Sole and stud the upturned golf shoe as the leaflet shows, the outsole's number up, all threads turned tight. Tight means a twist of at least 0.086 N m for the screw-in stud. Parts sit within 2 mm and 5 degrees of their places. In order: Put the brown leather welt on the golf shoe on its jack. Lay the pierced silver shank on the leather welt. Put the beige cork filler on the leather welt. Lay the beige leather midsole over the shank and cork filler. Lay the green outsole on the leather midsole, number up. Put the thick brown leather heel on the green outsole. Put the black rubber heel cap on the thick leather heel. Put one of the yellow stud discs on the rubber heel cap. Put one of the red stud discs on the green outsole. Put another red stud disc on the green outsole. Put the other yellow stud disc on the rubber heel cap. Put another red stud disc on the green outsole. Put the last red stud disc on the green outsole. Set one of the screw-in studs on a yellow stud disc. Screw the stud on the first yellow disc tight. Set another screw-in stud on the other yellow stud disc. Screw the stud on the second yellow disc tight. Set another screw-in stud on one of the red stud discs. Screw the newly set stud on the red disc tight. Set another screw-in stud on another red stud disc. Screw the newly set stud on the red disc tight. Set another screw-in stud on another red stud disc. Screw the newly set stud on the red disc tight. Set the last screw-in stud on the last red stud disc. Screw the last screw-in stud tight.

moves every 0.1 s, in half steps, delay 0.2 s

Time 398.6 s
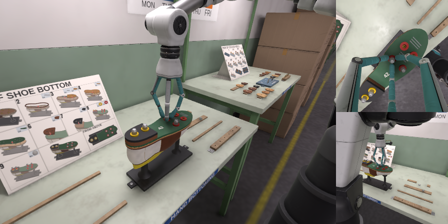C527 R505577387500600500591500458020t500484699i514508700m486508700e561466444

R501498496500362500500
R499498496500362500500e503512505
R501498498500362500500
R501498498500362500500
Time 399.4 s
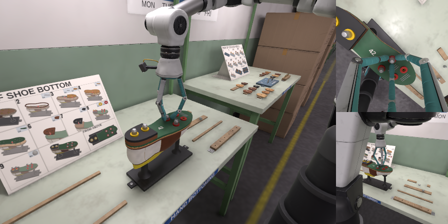C527 R505577387500600500527500596020t500484699i514508700m486508700e562472447

R501498496500362500500
R501498496500362500500
R501498496500362500500
R501498498500362500500e504508506
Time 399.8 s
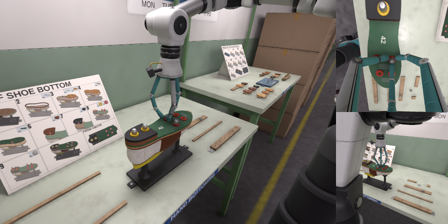C527 R505577387500600500458500591020t500484699i514508700m486508700e562473447

R501498496500362500500
R501498496500362500500
R501498496502362501500
R501498498502370501500t500502500i497498500m503499500
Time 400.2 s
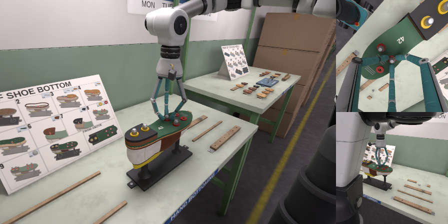C527 R505577387500600500402500522020t500484699i514508700m486508700e562475448

R501498498502408501500t500505500i495497500m505497500e500502500
hold
Rt500505500i495497500m505497500
Rt500503499i495496498m505497498
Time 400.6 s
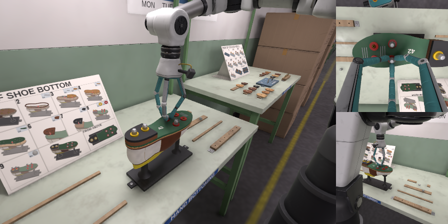C527 R505577387499600500406500465014t500487700i511507700m489507700e563476448

Rt500509496i487492494m513493494
Rt500515494i480487490m520489491
Rt500516493i478487489m521488490
R501498498500508500500
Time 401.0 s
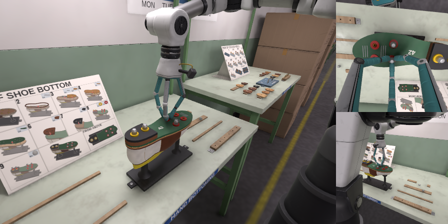C527 R505577387500600501407500463011t500488699i510506700m490506699e562476448

R501498498500544500500
R501498498500588500500t500515495
R501498496500622500500i478488490
R501498496500634500500e499492497
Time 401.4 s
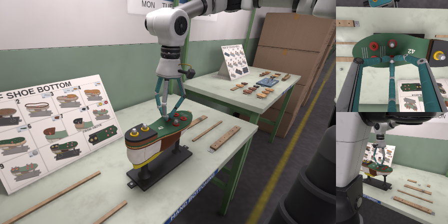C527 R505577387500600500403500475010t500488698i511506700m491506699e562476448

R501498496500638500500
R501498496500638500500
R501498496500640500500
R501498496500638500500e502488501
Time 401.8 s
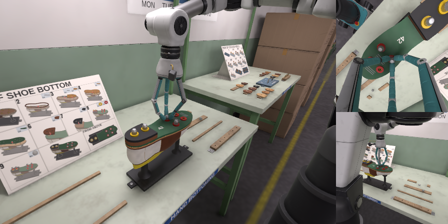C527 R505577387500600501414500550010t500488699i511505700m491506699e562475448

R501498496499638502500
R501498496499638502500i477489490m519487491
R501498496499640502500
R499498497500640500500
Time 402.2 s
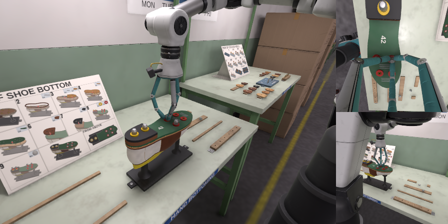C527 R505577387500600501477499597010t500488699i511505700m491507699e562473447

R499498497500638500500e499490497
R499498497500638500500
R501498498499638502500t500513495i478491490m516486492
R501498498499640502500t500515495i476490489m518484491e501488498
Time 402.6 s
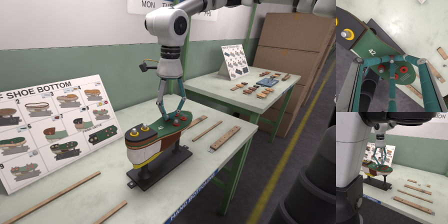C527 R505577387500600500555499583010t500488699i511505700m491507699e561472447

R501498498499640502500
R499498497500636500500t500513496i479493492m514486493
R501496498500622500500t500514495i479492491m515485492
R499498497502606501500t500512496i481493492m512486494e499484496
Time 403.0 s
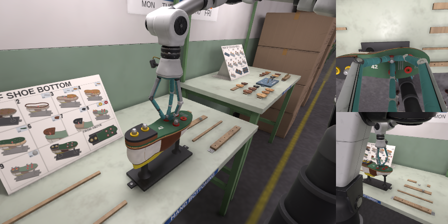C527 R505577387500600500599500517010t500488699i510505699m492507699e561469446

R501498498502594501500t500511496i481494493m511486494
R501498498502590501500t500513495i479493491m513485493
R501498498500590500500t500515495i477492490m514483492
R501498498500590500500i476492490m514481492
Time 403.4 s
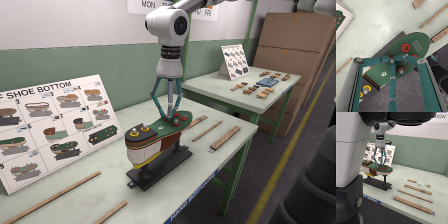C527 R505577387500600500586500450010t500488699i510505700m492508699e561466444

R501496498500588500500t500515494m513479491
R501496498500588500500i475494490m512478491e498484493
R501496498500588500500i474496490m511477491
R499496497499584502500t501516495i474498491m510475492
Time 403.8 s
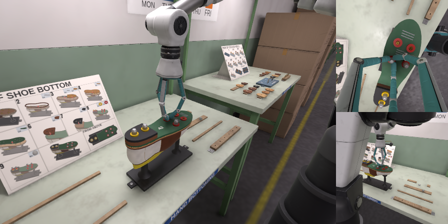C527 R505577387500600500550500413010t500488698i511502699m494510699e560464444

R497496497501560503500t501515495i477500491m510474491
R497496497502532501500
Rt501516495i477502492m510473491
hold
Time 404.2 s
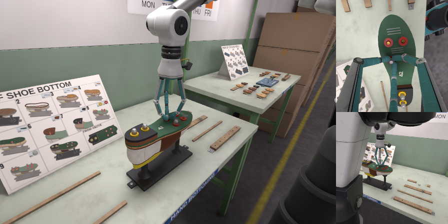C527 R505577387500600500515500401009t500488698i509501699m495510699e560462443

Rt501516494i476503491
Rt501512496i484497494m511486494
Rt500504498i494501498m503493498
Rt500499500i501500500m499500500
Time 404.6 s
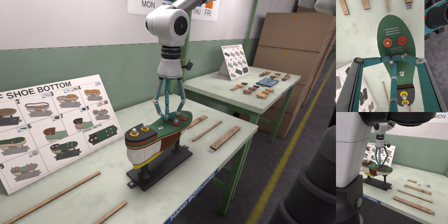C527 R505577387500600501513501401009t500488699i509501699m495511699e560462442

Rt500498500i501501500m498500500
Rt500498500m497500500
Rt500498500i500502500m497500500
Rt500495500i504505499m494501500
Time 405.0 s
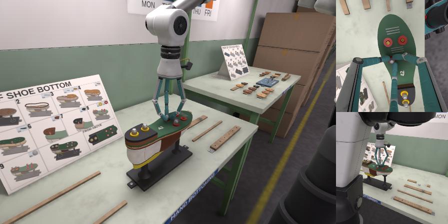C527 R505577387500600501513501401014t500487699i512502699m494513699e560462442

Rt500496501i504507500m493499501
Ri504507500m494498501
Ri501503501m496497501
R501496498t500497500i502502500m495500500
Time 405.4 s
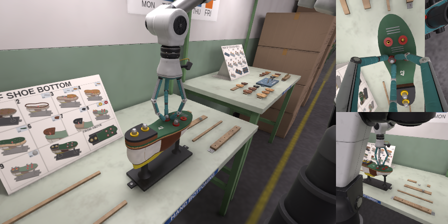C527 R505577387500600501513501401023t500482699i516508699m486511699e560462442

R501476498t500493500i505503500m493502500
R502450501i505503500
R509424518500504500500
R517416539500506500500
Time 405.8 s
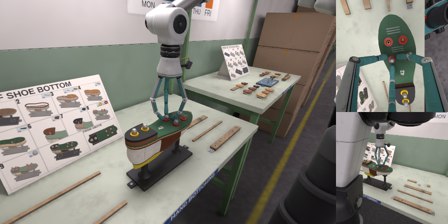C527 R505575387500600501513501401033t500477699i520511699m481512700e560462442

R528440574500510500500
R538478603500512500500
R543518619500516500500
R543540621500516500500
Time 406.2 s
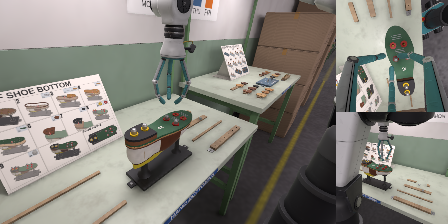C527 R507563395500600501509501400037t500475700i522512699m479513700e567455448

R542554617500518500500e575552567
R543562615501518498500e574558562
R541568612500520500500e574570558
R540572610500520500500e574574551
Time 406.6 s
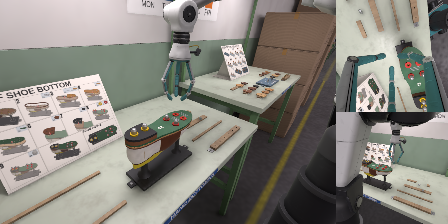C527 R514570416500600500499500400037t500475700i522512699m479513700e581459460

R539574607502520501500
R539576607503520499500
R539576607502518501500
R537578607502518501500
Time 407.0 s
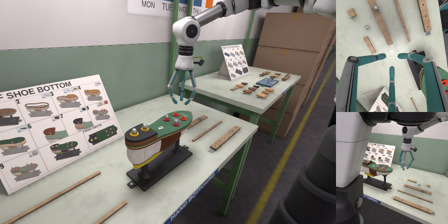C527 R522584438500600500486500401037t500475700i522512699m479513700e595473470

R539580605502518501500
R538580603502516501500e549562516
R534582595502514501500e542560512
R531580586502512501500e527556507
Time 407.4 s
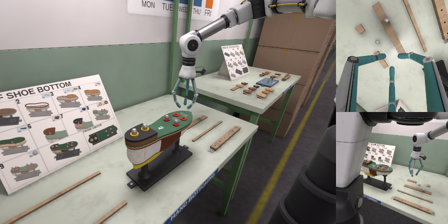C527 R528598457500600500476500403037t500475700i522512699m479512700e604481473

R523572566
R517560544
R510536520
hold
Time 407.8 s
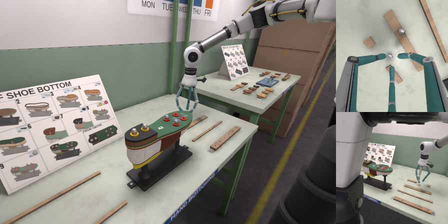C527 R532610469500600500471500404037t500475700i522512699m479512700e607488474

hold
hold
hold
hold
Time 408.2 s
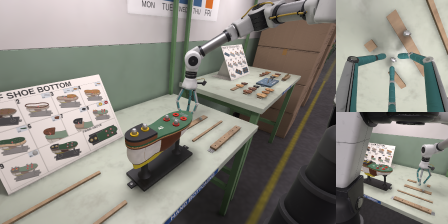C527 R533614471500600501471501404037t500475700i522512699m479512700e607491474

R499496496
hold
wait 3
R496510501500504500500t500505500i496498500m504497500
R492526504500508500500
